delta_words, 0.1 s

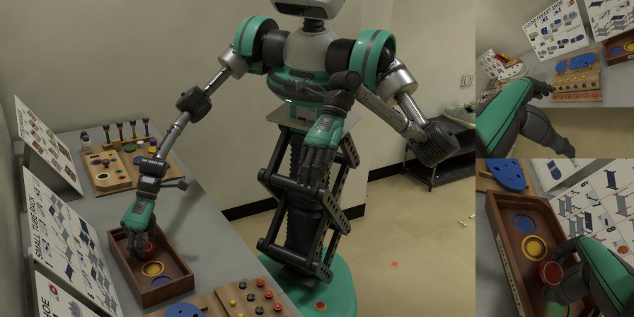R -264 801 1009, -1 100 0, -35 0 -94, 47, tips 15 16 124, 24 77 126, 6 78 125, -10 43 56, -22 42 51. L 178 530 953, 0 100 0, 56 0 83, 96, tips 15 12 123, 21 -106 124, 4 -106 125, -13 -107 122, -28 -104 102. Base. Camera 844, 0 46 89, 100 1 0

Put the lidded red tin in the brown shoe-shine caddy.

R left 2 down 7 near 1 tipaway 0 close 15t500518497i499491499m500491498r500500500l501499501 L right 0
